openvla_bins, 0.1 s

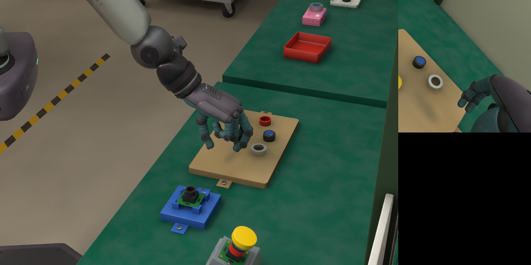R 47 19 1270, 7 85 52, 99 1 -16, 36, tips 15 21 124, 24 72 125, 7 72 125, -10 40 66, -21 39 59. Camera 1577, -3 -84 -54

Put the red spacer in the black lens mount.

137 120 141 128 118 122 98 128 128 128 128 128 128 128 128 128 128 128 128 128 128 128
